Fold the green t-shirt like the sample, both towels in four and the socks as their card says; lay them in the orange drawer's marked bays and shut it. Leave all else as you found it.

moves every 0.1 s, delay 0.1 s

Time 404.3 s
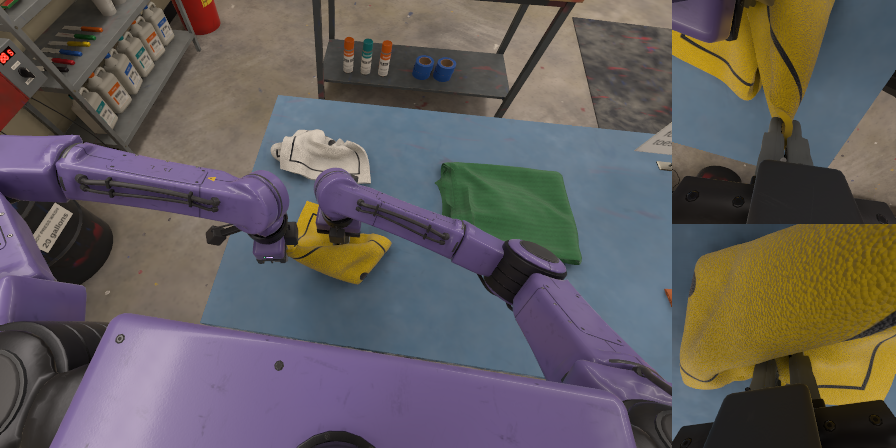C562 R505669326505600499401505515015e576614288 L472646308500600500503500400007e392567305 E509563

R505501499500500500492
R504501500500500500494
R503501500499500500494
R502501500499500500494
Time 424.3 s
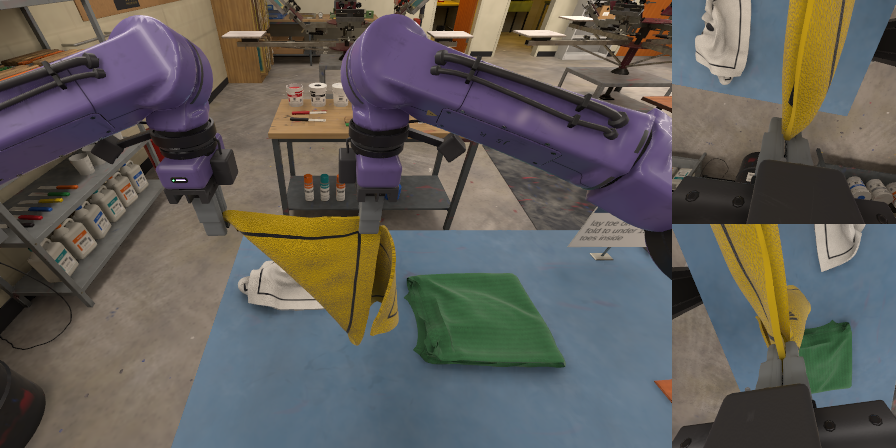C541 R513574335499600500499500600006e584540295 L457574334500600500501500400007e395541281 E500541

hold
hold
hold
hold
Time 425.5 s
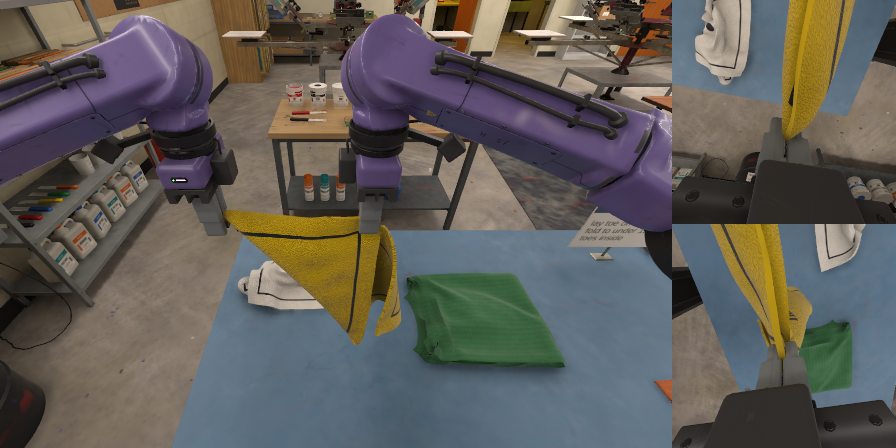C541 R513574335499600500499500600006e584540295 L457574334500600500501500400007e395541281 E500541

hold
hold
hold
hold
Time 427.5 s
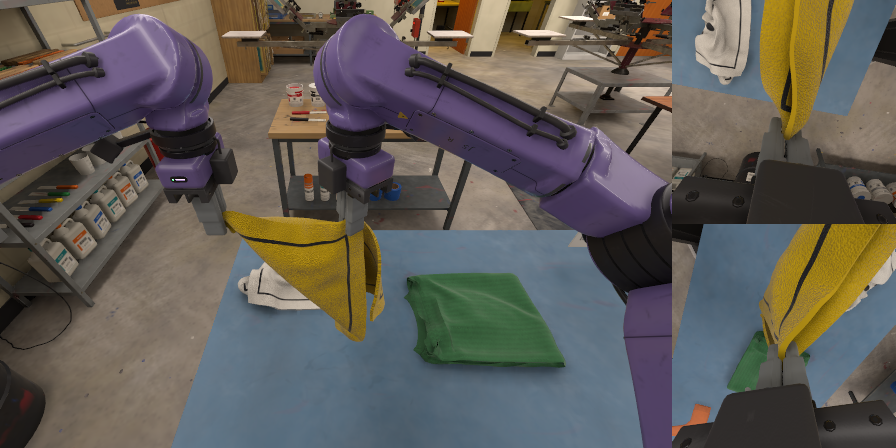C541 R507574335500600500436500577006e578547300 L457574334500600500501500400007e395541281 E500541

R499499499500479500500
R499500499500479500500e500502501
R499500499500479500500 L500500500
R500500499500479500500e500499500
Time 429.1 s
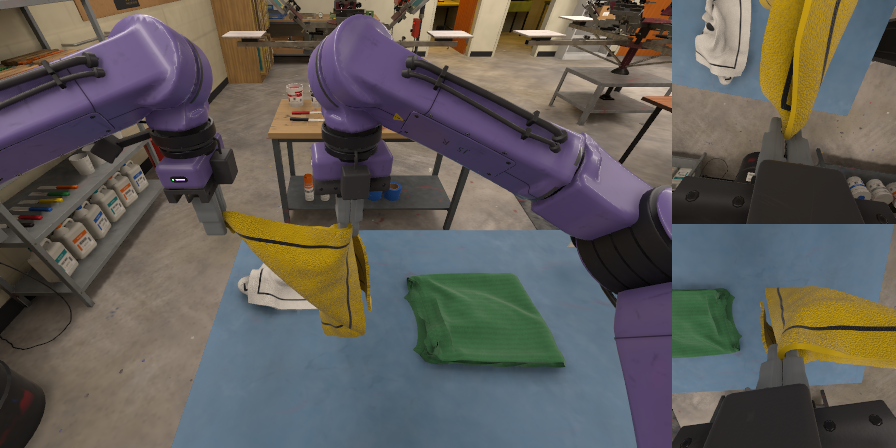C541 R506574333500600499401500485005e577549302 L457574334500600500501500400007e395541281 E500541

R499500499500479500500e500498499
R499500499500479500500
R499500499500480500500e501499499
R499499499500479500500
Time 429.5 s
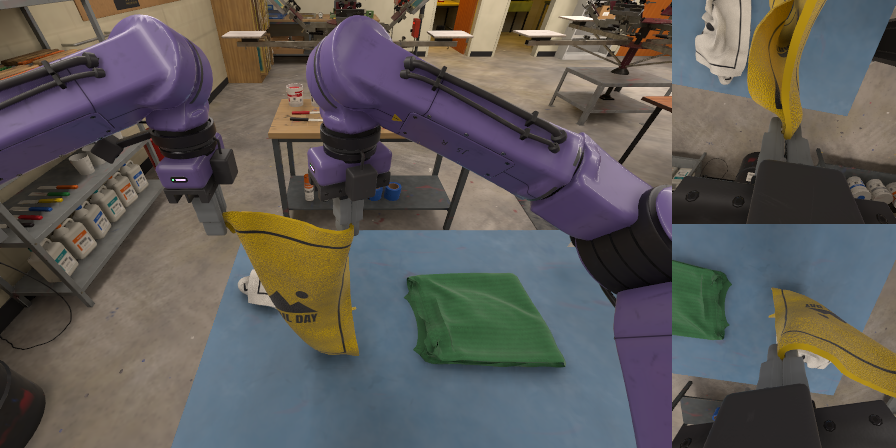C541 R505574333500600500408500460005e577549302 L457574334500600500501500400007e395541281 E500541

R500499499500479500500
R500500499500479501500e501500500
R499500499500480501500
R499500499500480500500
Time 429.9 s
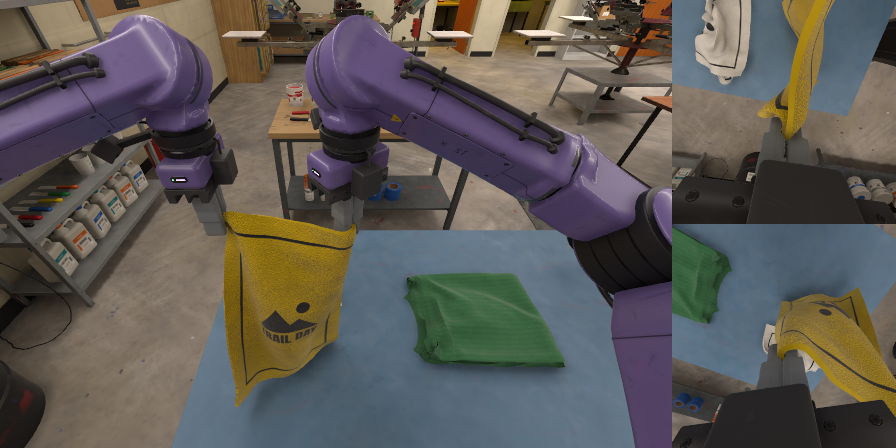C541 R505574333500600499421500438005e577550302 L457574334500600500501500400007e395541281 E500541

R499500499500479500500e499500500
R499500499500479500500
R499500499500479500500e500499499
R500500499500479500500
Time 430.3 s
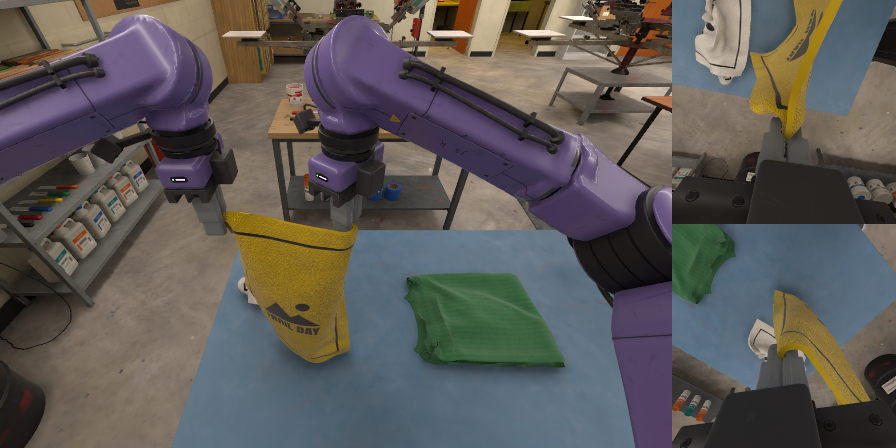C541 R505574333500600500439500420005e576550302 L457574334500600500501500400007e395541281 E500541

R500500499500480500500e501497499
R500499499500486500500
hold
hold
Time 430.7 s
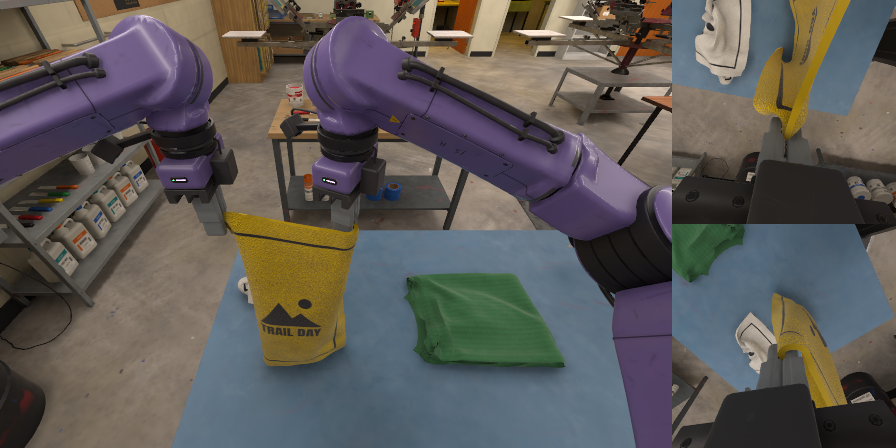C541 R504574332500600500458500409005e576549302 L457574334500600500501500400007e395541281 E500541

R500500500
hold
hold
hold
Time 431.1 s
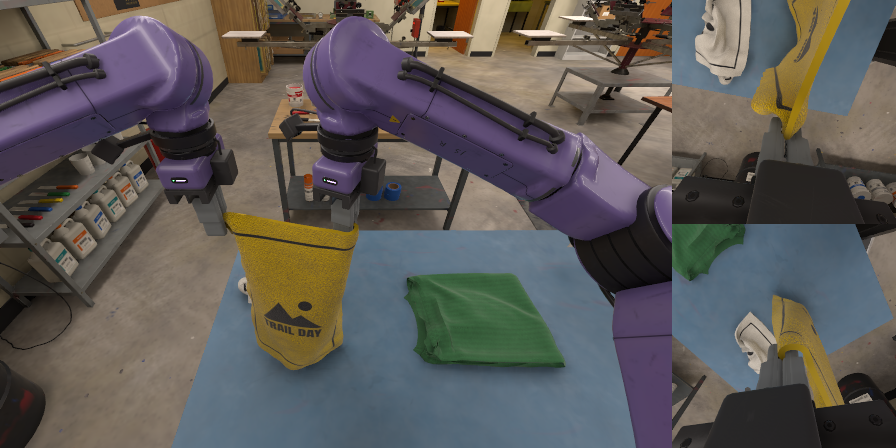C541 R504574332500600500458500409005e576549302 L457574334500600500501500400007e395541281 E500541

hold
hold
hold
hold
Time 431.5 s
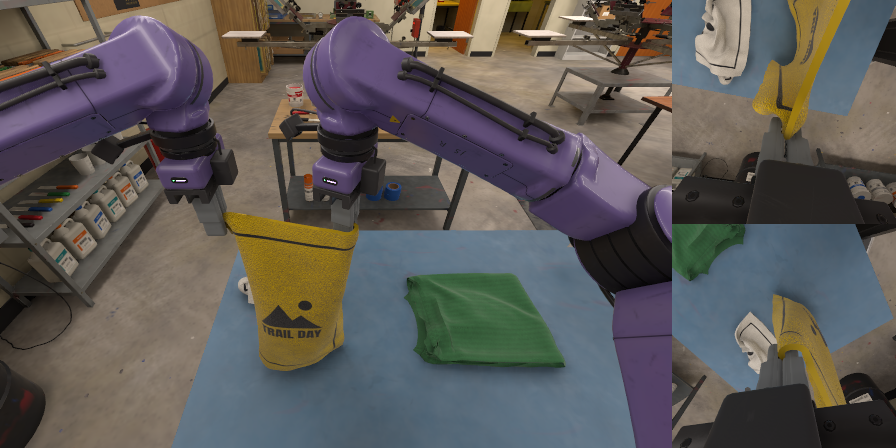C541 R504574332500600500458500409005e576549302 L457574334500600500501500400007e395541281 E500541

hold
hold
hold
hold
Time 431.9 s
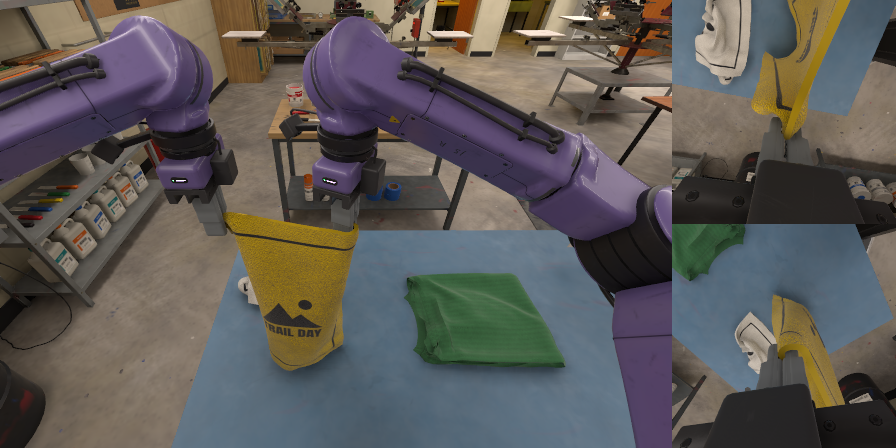C541 R504574332500600500458500409005e576549302 L457574334500600500501500400007e395541281 E500541

hold
R503499501500507500490 L501499501
R505498502500513500500 L502498501
R508496503500518500500 L504497502
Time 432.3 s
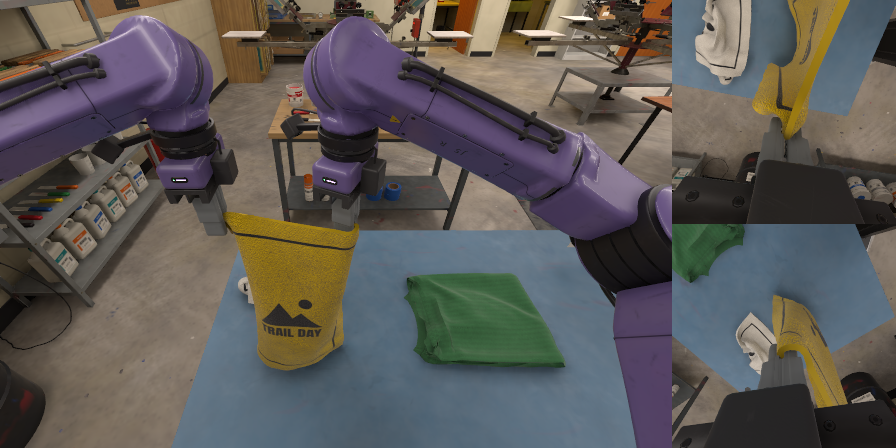C541 R505574333500600500454500411003e577549302 L457574334500600500501500400007e395541281 E500541

R508496503500519500500 L504497502
R508496503500520500500 L504497502
R508497503500520500500 L504497502
R508496503500520500500 L504497502
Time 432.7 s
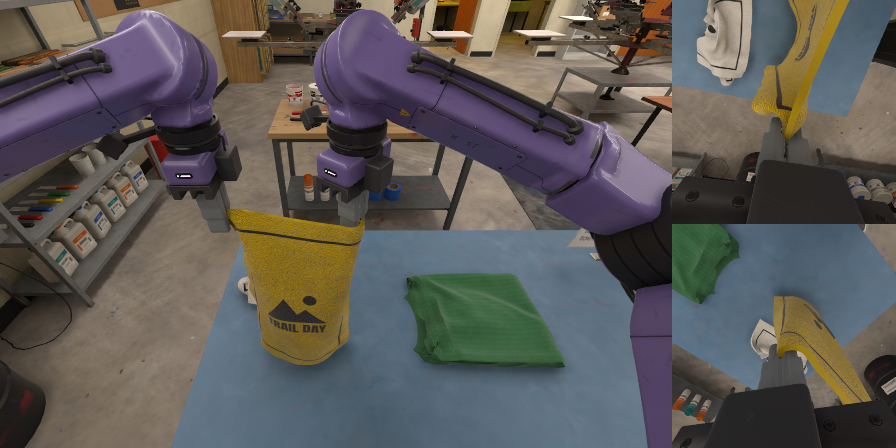C541 R507573334500600499435500424003e578546300 L458573335500600500501500400007e397540282 E500541

R508497503500519500500 L504497502
R508496503500519500500 L504497501
R508497503500519500500 L504497501
R508496503500520500500e504494495 L504497501
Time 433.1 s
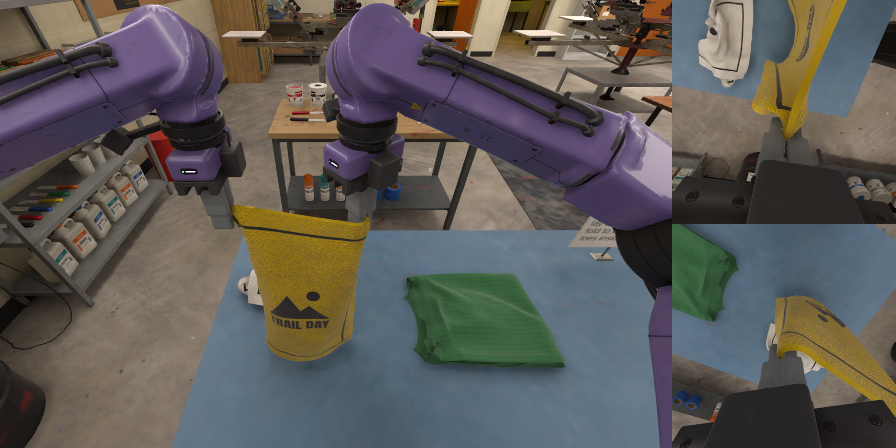C541 R510572335500600499419500441003e581543297 L460572336500600500501500400007e398539283 E500541

R508496503500520500500 L503498502
R508496503500520500500 L503498502
R508496503500519500500 L504498502
R508497503500519500500 L504497502
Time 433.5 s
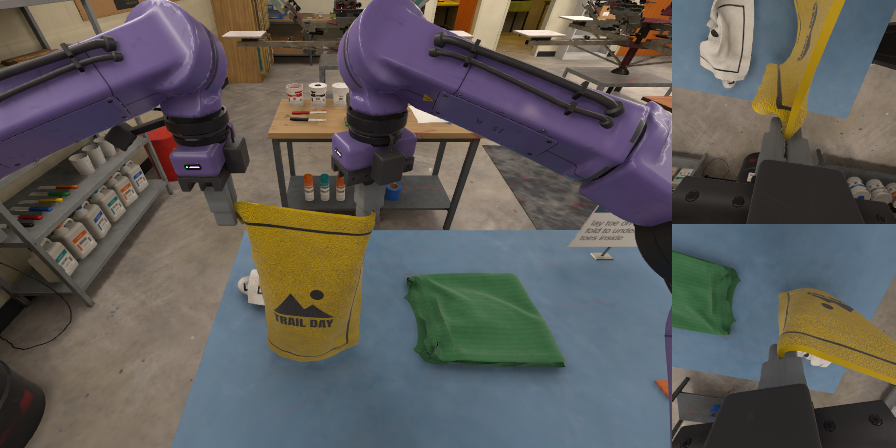C541 R513570336500600499407499462003e582540295 L461571337500600500501500400007e400538283 E500541

R508497503500519500500 L504497502
R508497503500520499500 L504497502
R508496503500520500500 L504497502
R508496503500520500500 L504497501
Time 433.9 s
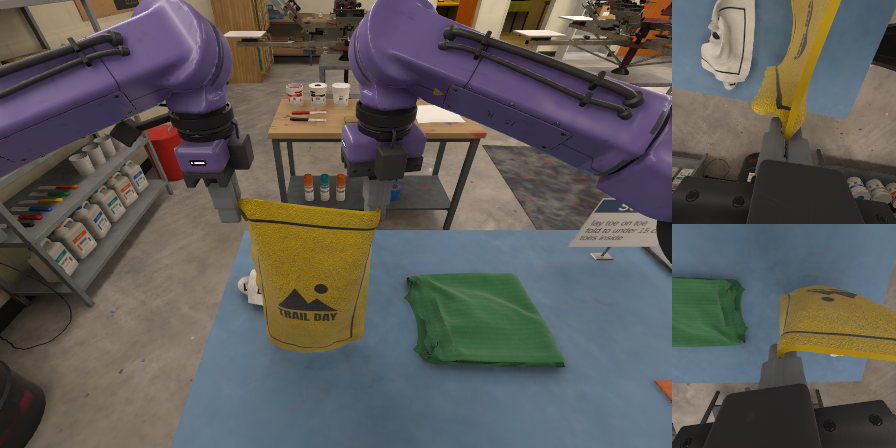C541 R516569337500600499401500485003e583537293 L462570337500600500501500400007e401537284 E500541

R508496503500519500500e503495495 L503497501
R508497503500519500500e502495496 L504497502
R508497503500519499500e502495495 L504497502
R507497503500520500500 L504497503
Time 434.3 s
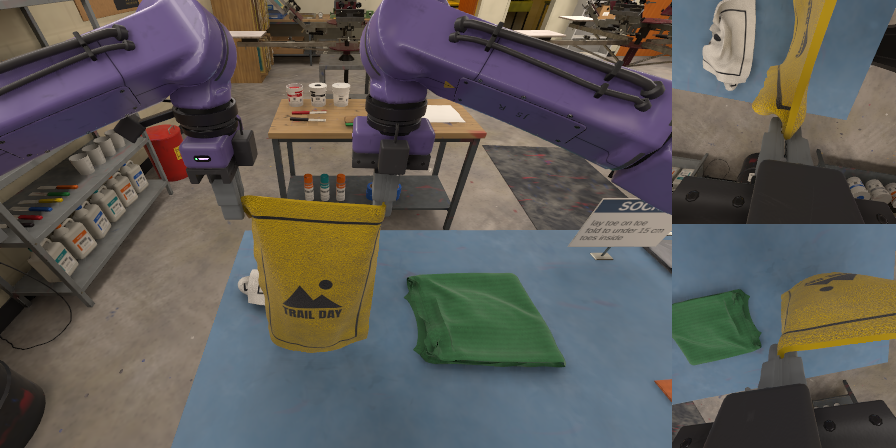C541 R518568338500600499400500509003e584535291 L464569338500600500501500400007e403537285 E500541

R508496503500520500500 L503497503
R508496503500521500500 L503497503
R508496503500521499500 L503497503
R508496503500521499500 L504497502
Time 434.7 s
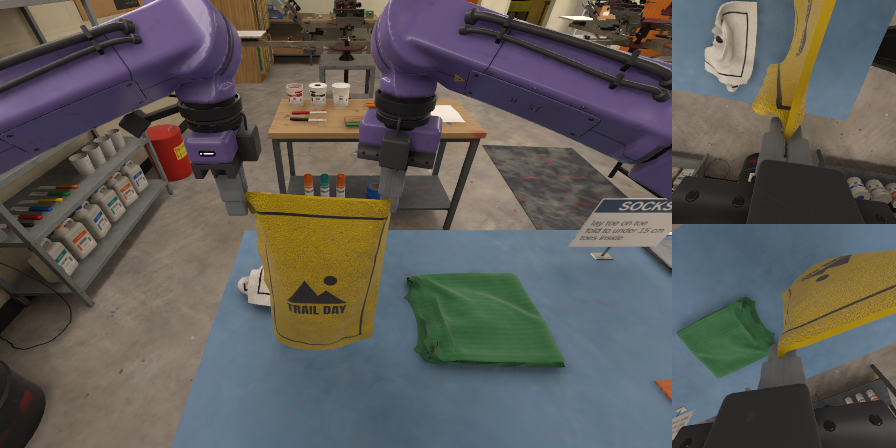C541 R521567339500600499406500533003e585532289 L465568339500600500501500400007e404536285 E500541

R508497503500521500500 L504497503
R508497503500521500500 L503497503
R508497503500521500500 L503497503
R508496503500520500500e501495495 L503497503e503502504
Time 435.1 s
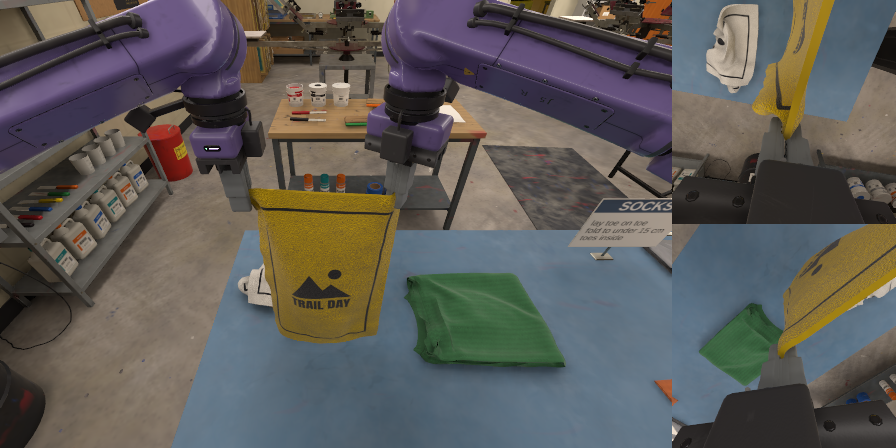C541 R524566341500600500417500556003e585529286 L466567340500600500501500400007e406535286 E500541

R508496503500520500500e501496496 L503497503
R508496503500521500500 L503497503
R508497503500521499500 L503497503
R508497503500521499500 L503497503
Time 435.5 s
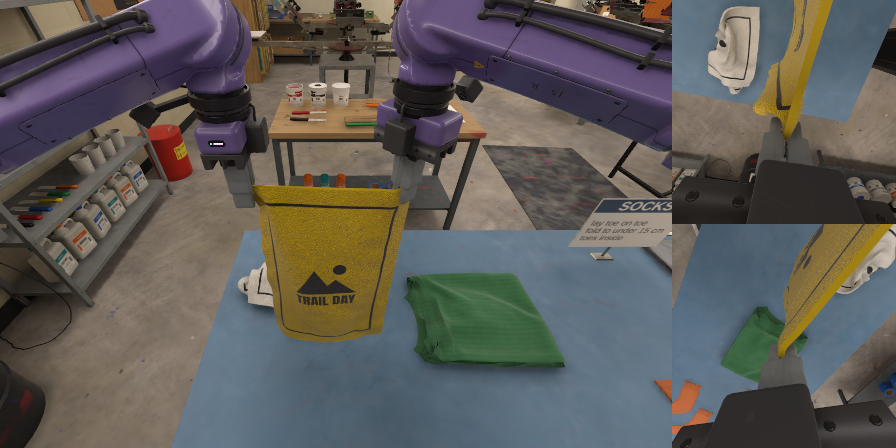C541 R526565342499600500434500575003e585528285 L467566341500600500501500400007e408536287 E500541

R508497503500520499500 L503497503
R508496503500521500500 L503497503
R508496503500521500500 L503497503
R509496503500521500500 L503497504
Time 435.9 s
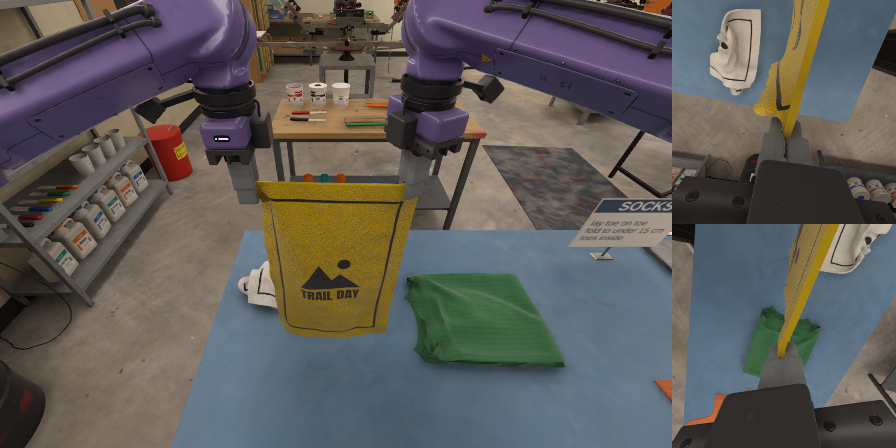C541 R529564343500600500455500589003e585525282 L469565342500600500501500400007e410535288 E500541

R509497503500520500500 L503497504
R509497503500520499500e500496496 L503497503
R509497503500521499500e500497496 L502497503
R509496503500521499500 L502497503
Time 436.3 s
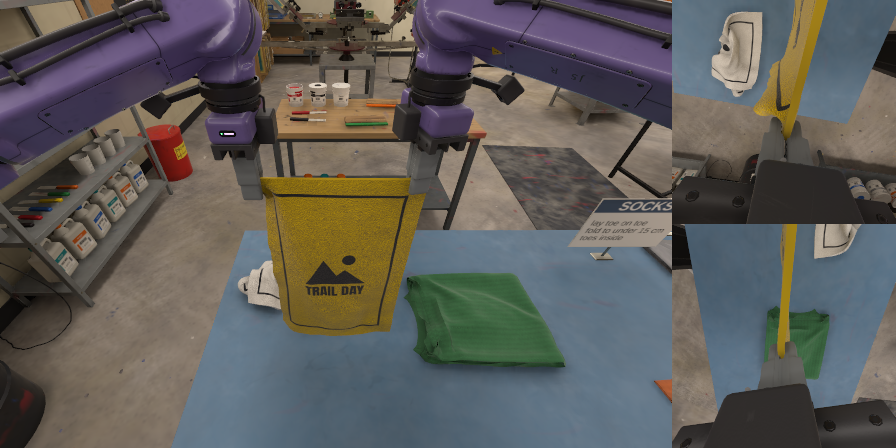C541 R532563344500600500478500598003e584523280 L470565343500600500501500400007e412535289 E500541

R509496503500520500500 L501497503
R507497503500514500500 L501498502
R505499501 L499498501
L498499501
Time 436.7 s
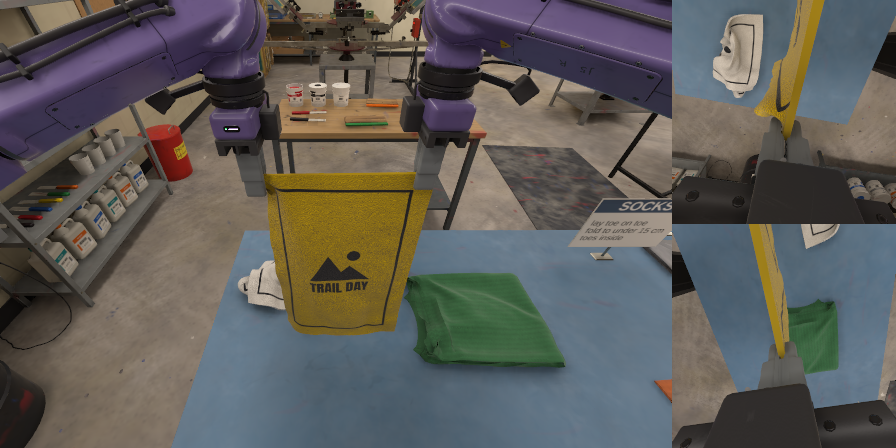C541 R534561345499600500499500600003e584522279 L472564344500600500501500400007e413534289 E500541

hold
hold
hold
hold
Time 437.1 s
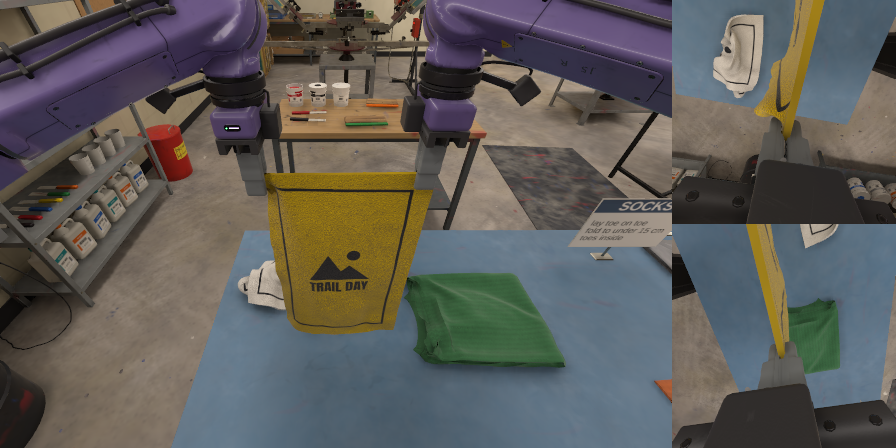C541 R534561345499600500500500600003e584522279 L472564344500600500501500400007e414534289 E500541

hold
hold
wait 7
R502504504 L499504504
R502508508 L501508508
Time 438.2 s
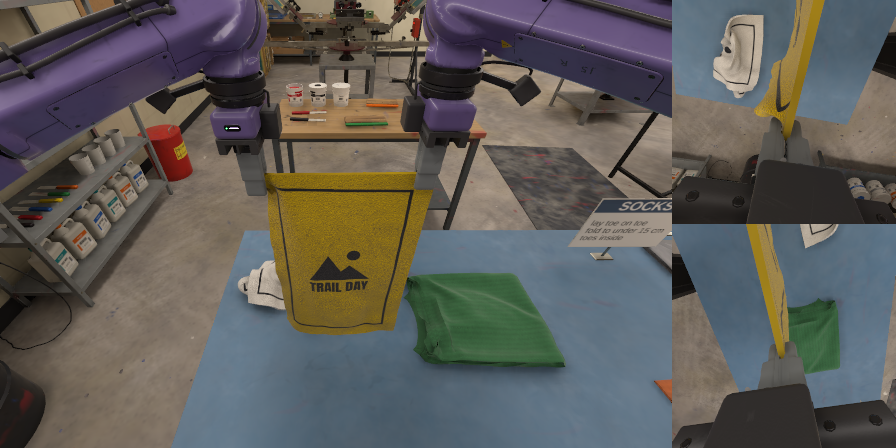C541 R534561345499600500500500600003e584522279 L472564344500600500501500400007e414534289 E500541

R502511512 L502511512
R502512513 L503511513
R502512513 L504511513
R502512510 L504512510
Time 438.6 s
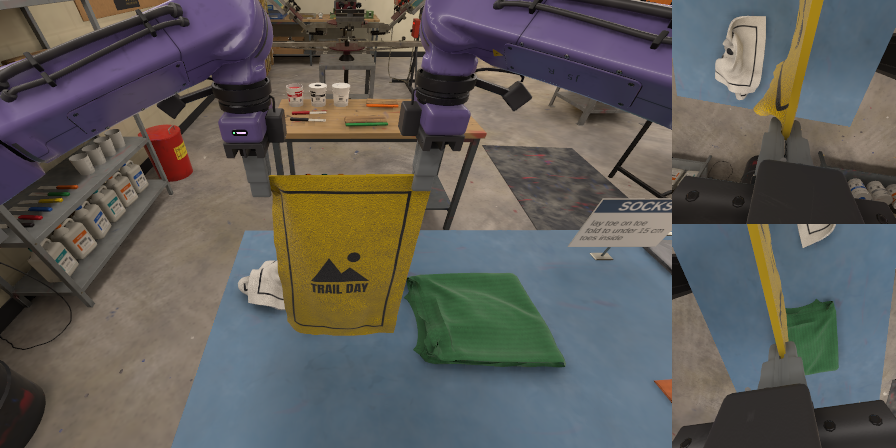C541 R534565348499600499500501600003e583523281 L473567348500600500501500400007e415536291 E500541

R501514500 L502514500
R500518489 L501518489
R500520481 L500520481e480509497
R500520477 L499520478
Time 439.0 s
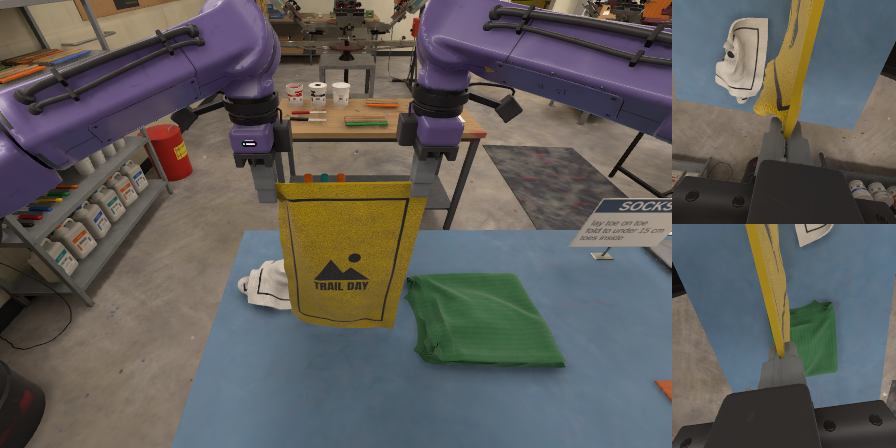C541 R534570349500600500500500600003e584524282 L474572349500600500501500400007e415538292 E500541

R501521477 L499520477
R501522478e518503493 L500521477
R501523477e517504494 L500523476
R500524474498500500500e516504494 L500525474498500500500
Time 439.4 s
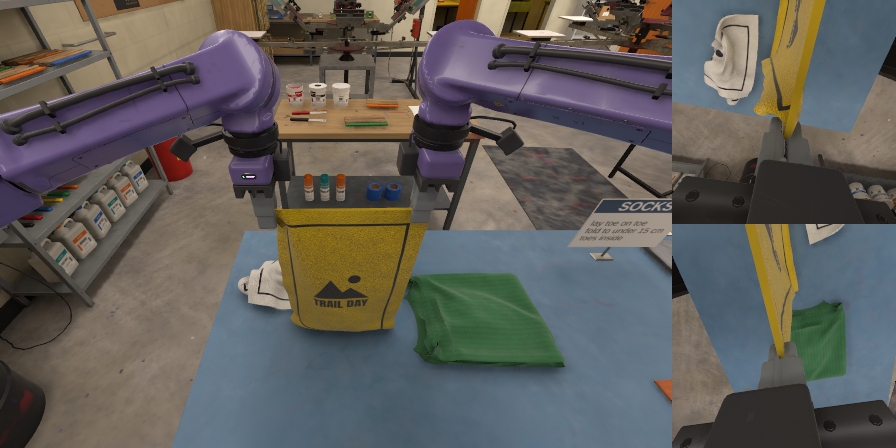C541 R534577342500600500500500600003e590524279 L474579341500600500501500400007e409540291 E500541

R500525472497499500500e514504493 L500526472497500500500
R500526471497499499500e513504494 L500526471497500500500
R500526471497500500500 L500526471497500500500
R501526471497500500500 L500526472497500500500
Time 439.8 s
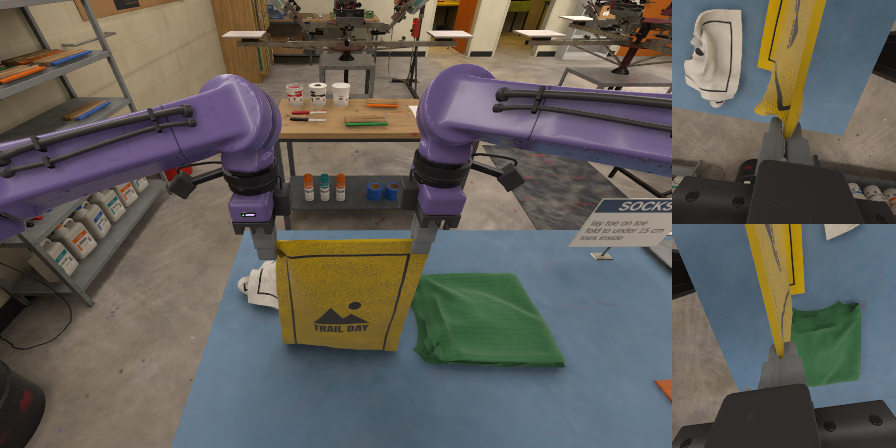C541 R534585333500600498500502600003e595526276 L474588332500600498501498400007e403543290 E500541

R501526472496500500500 L500526472496500500500
R501526472 L500526471e488512498
R500526472497500500500 L500526471497500499500
R500526471497500500500 L499526471497500499500
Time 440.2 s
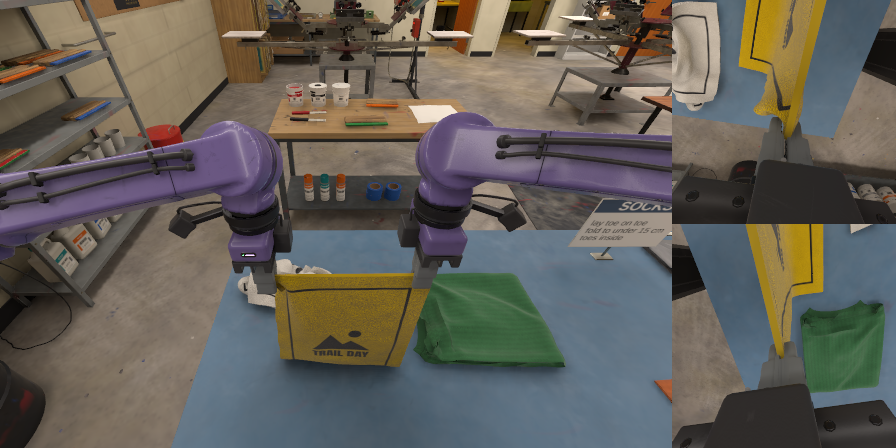C541 R534595323500600494500506600003e599527274 L474597322500600495501495400007e399546288 E500541

R500526471496500500500 L499526472496500500500
R500526472496500500500 L500526471496500500500
R501526472495500500500e507508502 L500527472495500500500
R501527473493500500500e506510505 L501527472493500500500
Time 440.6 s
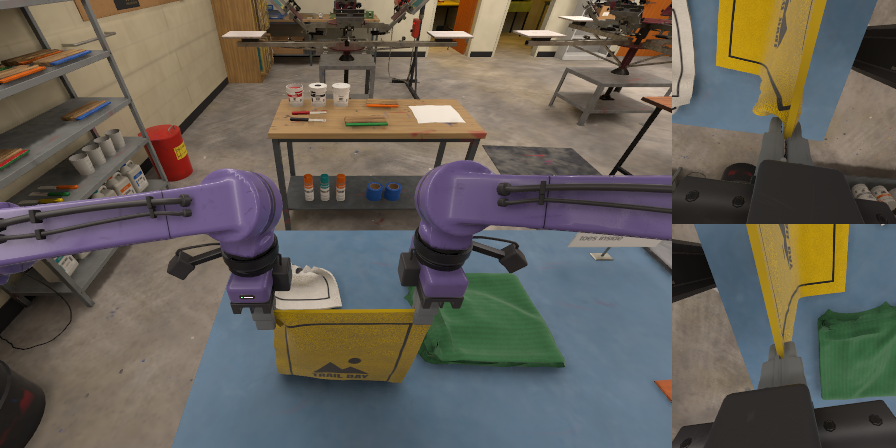C541 R534604313500600491500509600003e603529273 L474606312500600491501491400007e396550288 E500541

R501528473492500500500 L500528472492500500500
R500528473492500500500 L500528472491500500500
R500528473492500500500 L500528472491500500500e496517504
R500527472491500500500 L500528472491500500500e496517504
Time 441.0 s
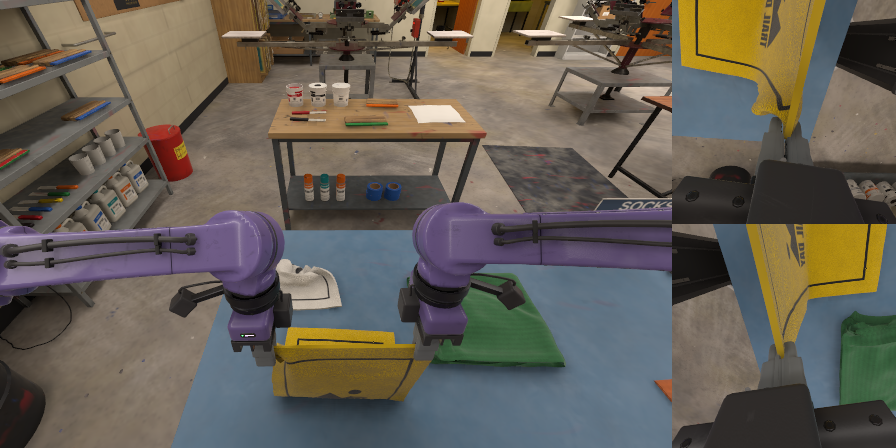C541 R534614303500598483500517598003e604532275 L474616302500599483501483401007e394554288 E500541

R501528472491500500500 L500528472492501500500
R501528473491500500500 L500527473492500499500
R501528473492500500500 L500527473492500499500
R500526475492500500500 L500525474492500500500
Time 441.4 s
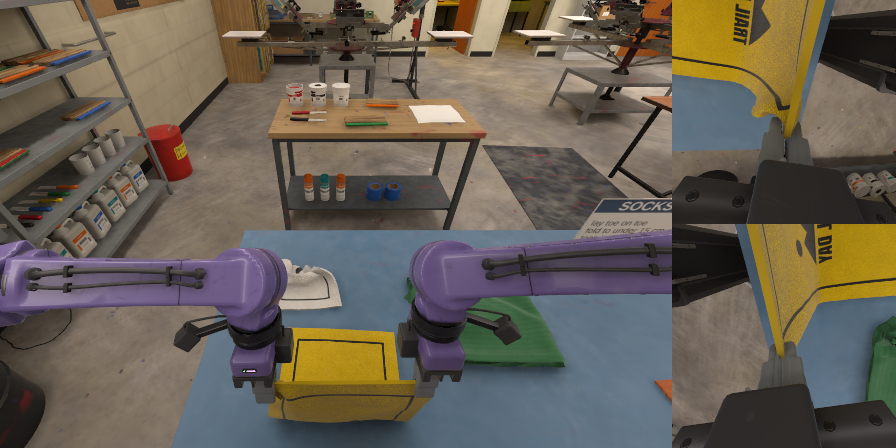C541 R534624294500596473500527596003e604535278 L474626293500596473501473404007e393559290 E500541

R500518482 L500518481494500500500
R500508491
hold
hold
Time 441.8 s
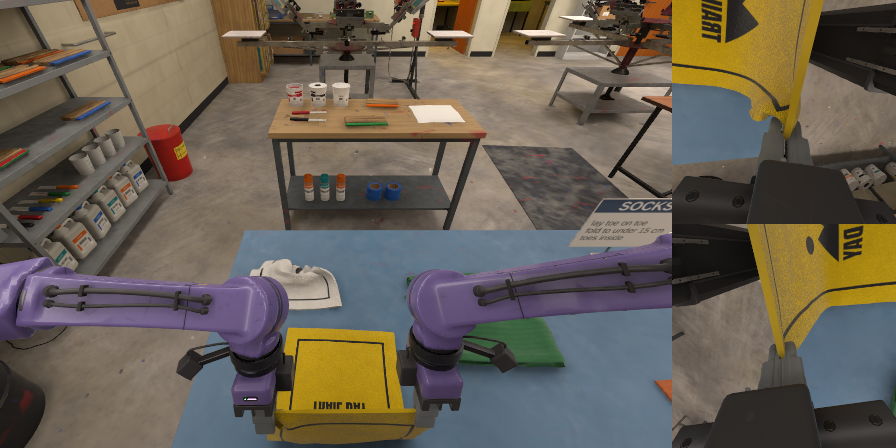C541 R534631287500594466500534594003e603537281 L474633286500594466501466406007e393563291 E500541

hold
R500500500
E500501
E500515
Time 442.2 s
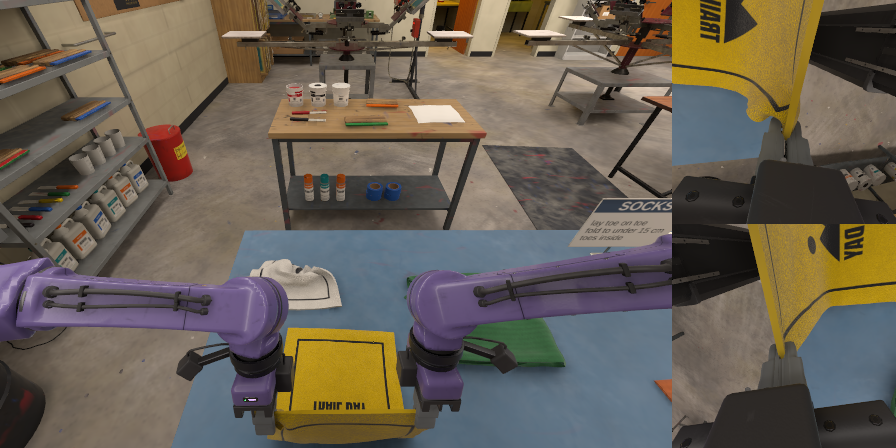C541 R534631287500594466500534594003e603537281 L474633286500594466501466406007e393563291 E500541

E500541
E500568
E500582
E500573
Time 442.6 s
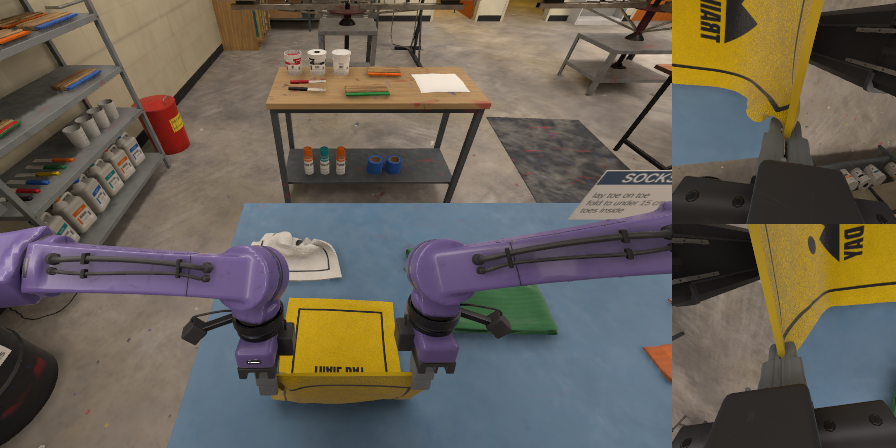C548 R534628288500594466500534594003e603535283 L474630287500594466501466406007e393561292 E500548

hold
hold
hold
hold
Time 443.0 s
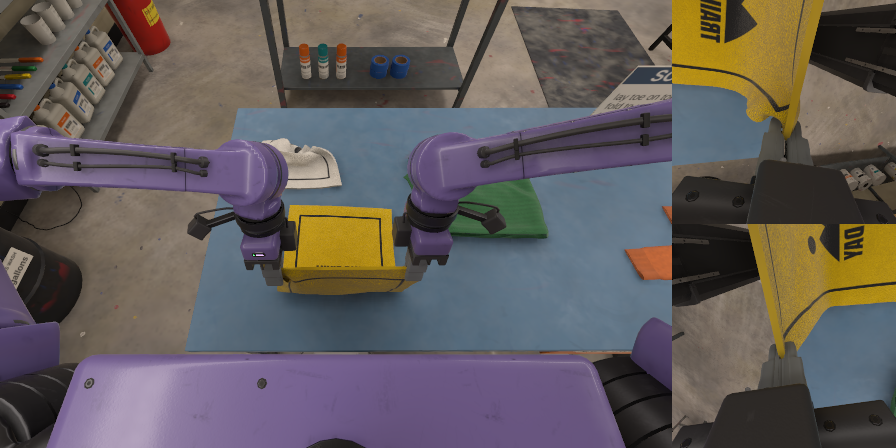C562 R535624292500594466500534594003e604531287 L474626291500594466501466406007e393557296 E500563

hold
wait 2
R500500508498500500500e499505505 L499501509499500500500
R500501517e497507508 L499501519498500500500e503505503
R500502524497500500500e495508511 L499502526497500500500e504506505
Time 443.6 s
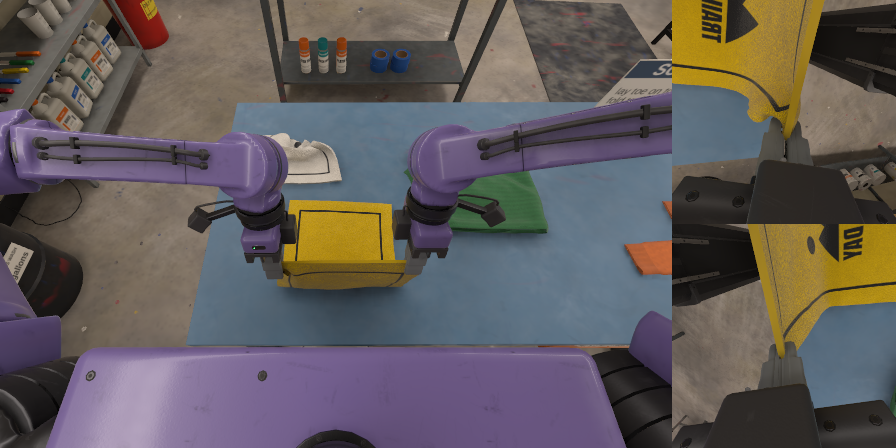C562 R534624294500594465500535594003e604531287 L474626293500594465501465406007e393557297 E500563

R500502527497500500500e493506511 L499501529e506505505
R500501526497500500500e492506511 L499501528497500500500
R500502525497500500500e491506511 L499501528
R500505525497500500500e490508512 L499505527497500500500
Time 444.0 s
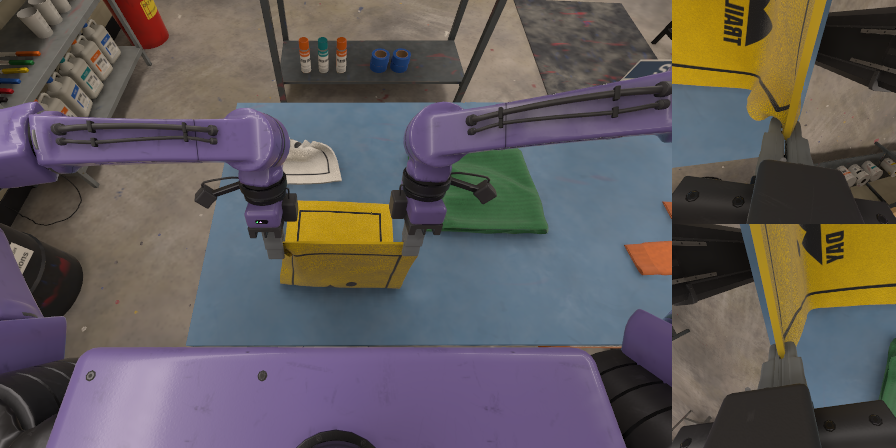C563 R534625302500592462500538592003e601534291 L474627302500592462501462408007e395559298 E500563

R500510525497500500500e489511514 L499510527497500500500
R500514526496500500500e488513516 L499513527496500500500
R500515527496500499500e487514516 L499514528496500500500
R500515526496500499500 L500514528496500500500
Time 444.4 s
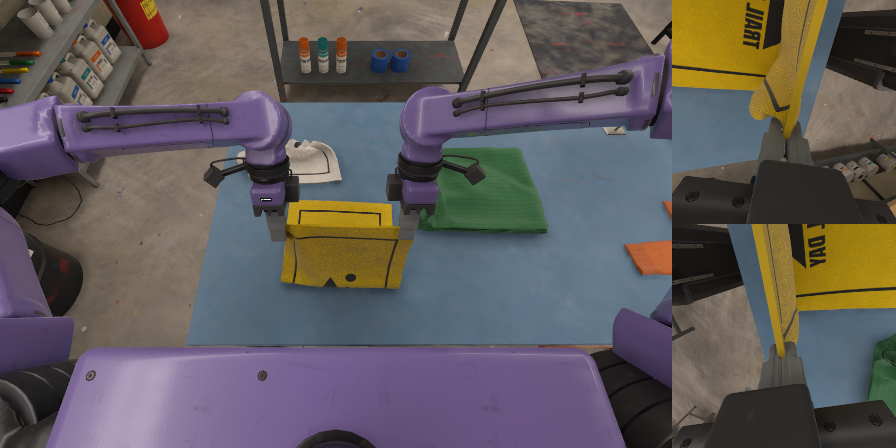C562 R534628312500591458500542591003e598537296 L474630312500591458501458409007e399561301 E500563

R500515526497500500500 L499514527496500500500
R500514525497500500500 L499514527497500500500
R501515525497500500500 L499514527497500500500
R501518525497500500500 L500517526497500500500
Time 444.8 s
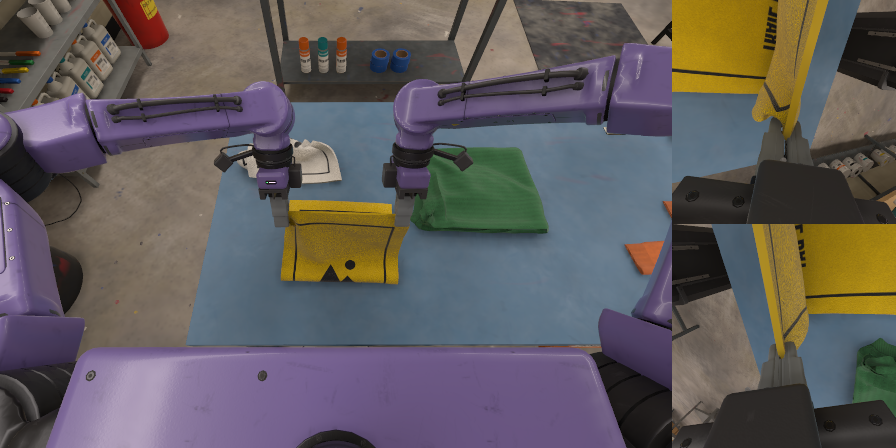C562 R534633321500589454500546589003e593542301 L474635322500589454501454411007e404564305 E500563

R501522524497500500500 L500521525
R501524524 L500523525498500500500
R500525523498500500500 L500524525
R501525523 L500524524498500500500e519520507
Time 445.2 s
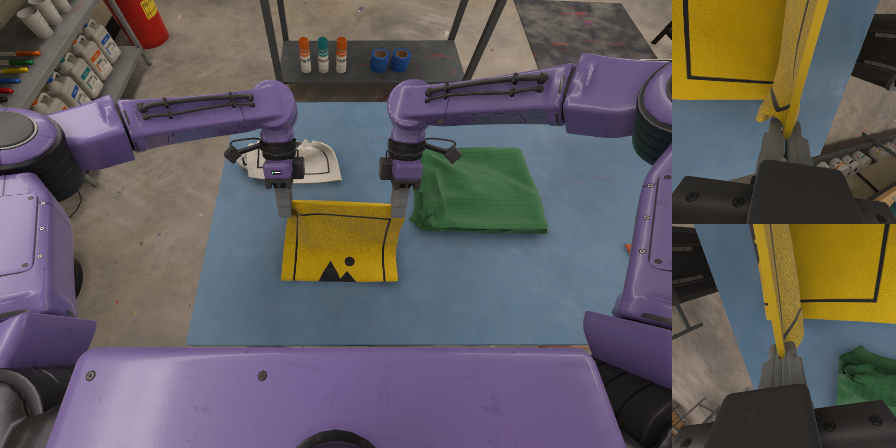C562 R534641329500587450500550587003e587549306 L474642331500587450500450413007e410568308 E500563

R501525523498500500500 L499524524
R501525523 L499524524498500500500
R500525523498500500500 L500523524
R501524520 L500523521
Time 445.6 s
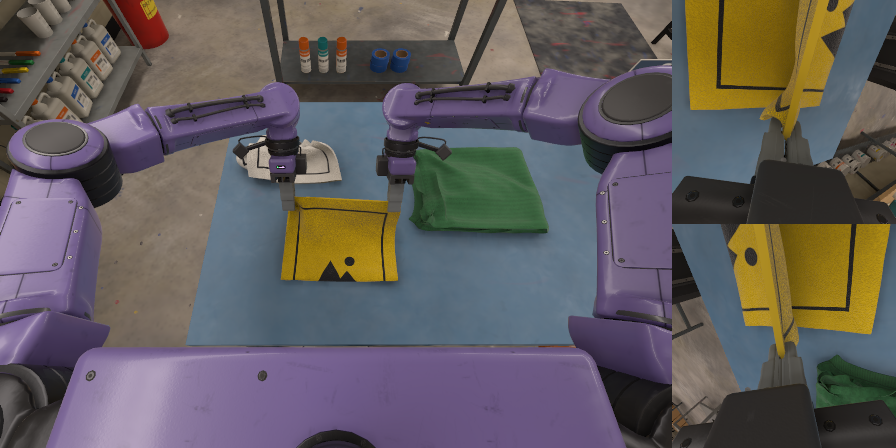C562 R534649337500585448500552585003e581557310 L474650339500585448500448415007e418574311 E500563

R501523516 L500522517500500500500
R501522513 L499522514
R501522512500500499500 L499521512
R501522513 L499521513
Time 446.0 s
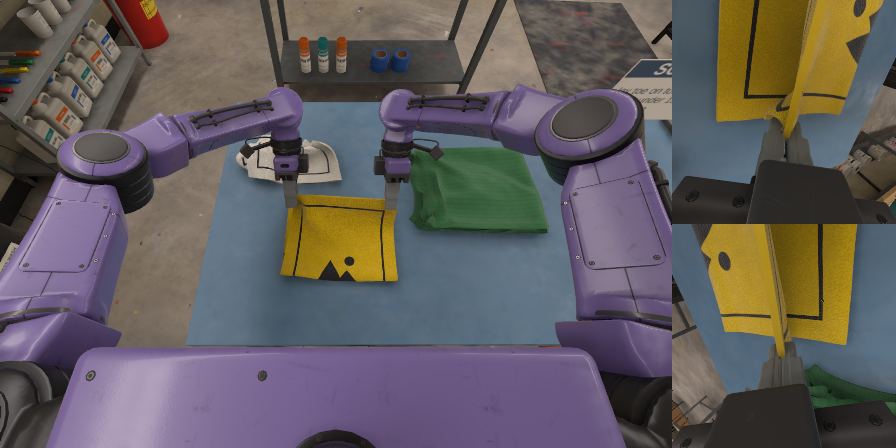C562 R534657343500585447500553585003e575566312 L474658345500585447500447415007e426580312 E500563

R501522513 L499522513
R501522513 L499522514500500500500
R501521512500500500500 L499521513
R501514508 L499514509
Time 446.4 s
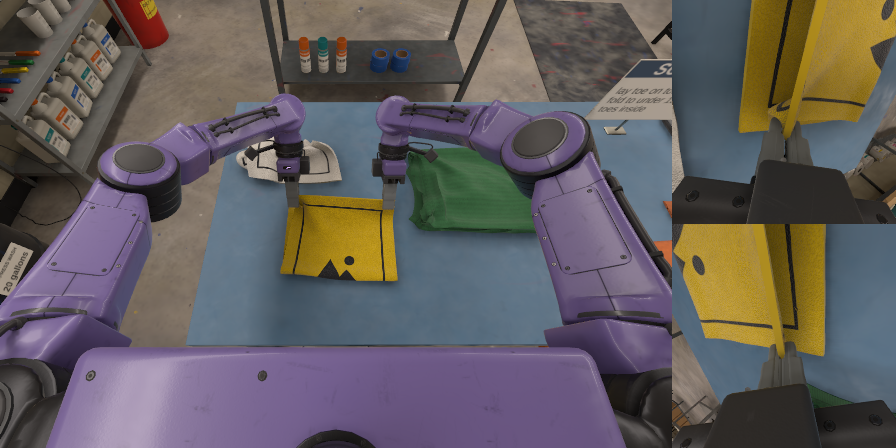C562 R535665348500585447500553585003e569574313 L474665350501585447500447415007e433586312 E500563

hold
L499502501
hold
hold
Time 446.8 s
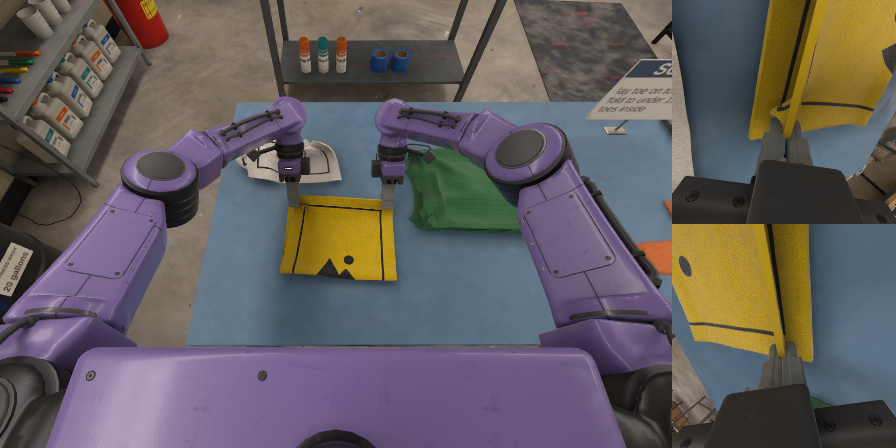C562 R535668349500585447500553585003e566579313 L474668352501585447500447415007e439589312 E500563

R501500500500500500510 L499500501500499501505
R501500500500500500505
R500500500500500500510 L500500500500500500503
hold
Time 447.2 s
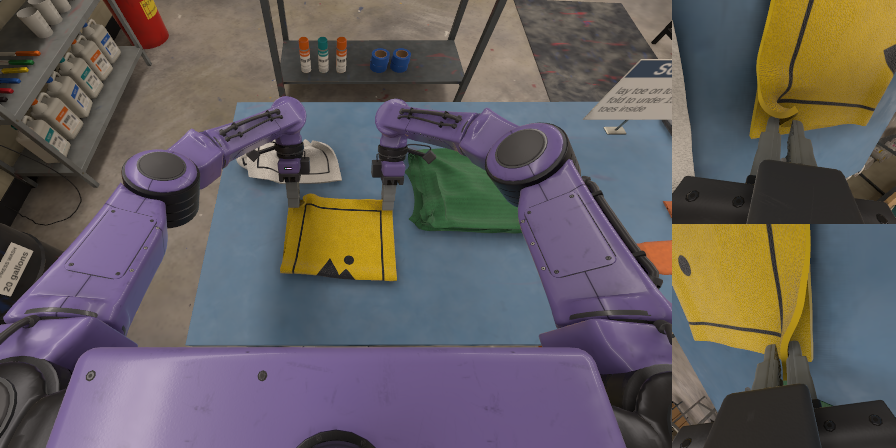C562 R535668349500585447500553585007e566579313 L474668352500585447501447415015e439589312 E500563

hold
hold
R500500500500500500506 L500499500500500500507
hold
